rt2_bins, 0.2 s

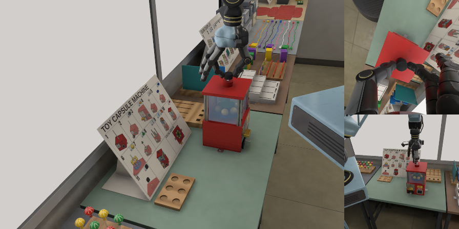R 599 168 311, 1 4 -100, 30 95 4, 25, tips 0 -25 175, 30 95 177, 0 23 178, -30 96 176. Camera -342 672 785, 82 -24 -52, -32 -94 -7

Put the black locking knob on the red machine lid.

0 137 125 126 129 127 128 239 128 128 128 128 128 128 128 128 128 128 128 128
